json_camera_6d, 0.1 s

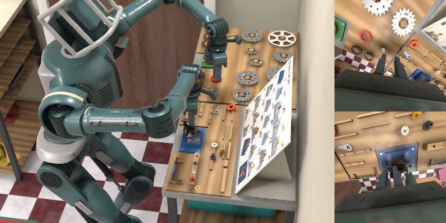R 88 28 1980, 5 74 67, -11 67 -74, 15. L 188 -139 2106, 4 75 67, 16 65 -74, 24. Base. Camera 1428, -5 -74 -67
{"right": {"position": [0.088, 0.028, 1.980], "rotation": [0.992, 0.037, -0.120, -0.114, 0.668, -0.736], "gripper": 0.015}, "left": {"position": [0.188, -0.139, 2.106], "rotation": [0.986, -0.139, 0.095, 0.163, 0.652, -0.740], "gripper": 0.024}, "base": [0.000, 0.000, 0.000]}

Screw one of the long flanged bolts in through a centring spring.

{"right": {"position": [0.088, 0.028, 1.980], "rotation": [0.992, 0.037, -0.120, -0.114, 0.668, -0.736], "gripper": 0.000}, "left": {"position": [0.188, -0.138, 2.106], "rotation": [0.986, -0.139, 0.095, 0.163, 0.652, -0.740], "gripper": 0.024}, "base": [0.000, 0.000, 0.000]}
